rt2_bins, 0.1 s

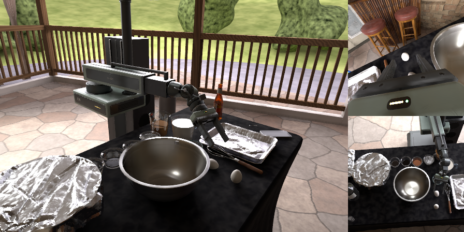R 51 827 139, 24 79 -57, 95 -30 -1, 67. Camera 805 1202 587, -72 -58 -39, -64 77 3

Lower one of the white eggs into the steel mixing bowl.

0 127 128 127 128 128 128 101
